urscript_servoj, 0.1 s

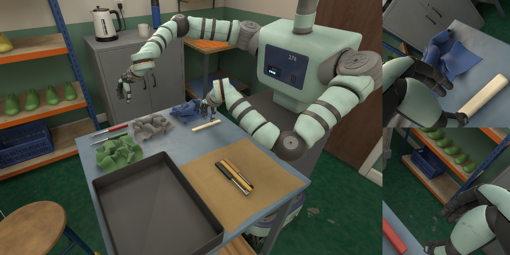R joints 97 61 -92 80 -147 98 -85, 652 -340 133, 23 6 -97, 26 -97 0, 38, tips 13 14 105, 18 64 105, 3 64 105. L joints 64 15 -57 103 85 -86 19, 360 -136 50, 0 0 -100, 4 100 0, 36, tips 13 -15 104, 18 -64 105, 3 -64 105. Torso joints 201. Base. Camera 829 481 576, -42 -68 -60, -85 53 -1
servoj([1.6966, 1.0685, -1.6037, 1.4034, -2.5744, 1.7137, -1.4783]) # right
rq_move(136) # right
set_thumb([0.013, 0.014, 0.105]) # right
set_index([0.018, 0.064, 0.105]) # right
set_middle([0.003, 0.064, 0.105]) # right
servoj([1.1210, 0.2546, -0.9906, 1.8000, 1.4839, -1.4954, 0.3353]) # left
rq_move(141) # left
set_thumb([0.013, -0.015, 0.104]) # left
set_index([0.018, -0.064, 0.105]) # left
set_middle([0.003, -0.064, 0.105]) # left
set_torso([0.201])
set_base([0.000, 0.000, 0.0000])

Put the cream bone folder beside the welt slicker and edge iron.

rq_move(135) # right
set_thumb([0.013, 0.014, 0.104]) # right
set_index([0.018, 0.065, 0.105]) # right
servoj([1.1098, 0.2531, -0.9955, 1.7938, 1.4722, -1.4861, 0.3227]) # left
set_index([0.018, -0.063, 0.105]) # left
set_middle([0.003, -0.063, 0.105]) # left
set_base([0.000, 0.000, 0.0001])
